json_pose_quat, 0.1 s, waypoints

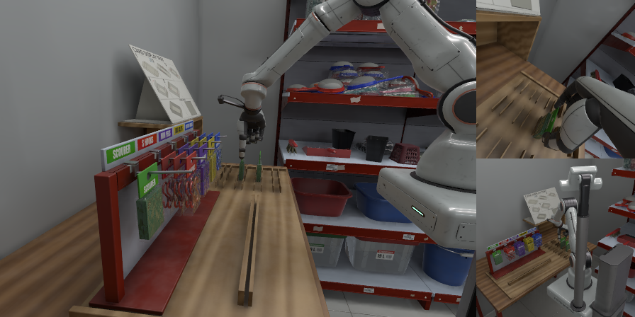R 599 -404 127, 6 1 -100, 2 -100 -1, 41, tips 21 22 177, 21 109 178, 9 61 101, -14 57 90, -30 55 81. Base. Camera 518 644 356, 9 -97 -24, -99 -10 4
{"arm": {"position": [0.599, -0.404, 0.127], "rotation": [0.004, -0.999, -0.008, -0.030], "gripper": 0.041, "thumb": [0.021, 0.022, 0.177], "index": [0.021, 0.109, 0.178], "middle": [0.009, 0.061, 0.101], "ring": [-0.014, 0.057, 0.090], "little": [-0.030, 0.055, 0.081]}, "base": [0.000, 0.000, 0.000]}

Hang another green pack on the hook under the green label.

{"arm": {"position": [0.599, -0.404, 0.131], "rotation": [0.003, -0.999, -0.005, -0.032], "gripper": 0.026, "thumb": [0.021, 0.034, 0.176], "index": [0.022, 0.098, 0.177], "middle": [0.009, 0.061, 0.094], "ring": [-0.014, 0.058, 0.084], "little": [-0.030, 0.057, 0.076]}}
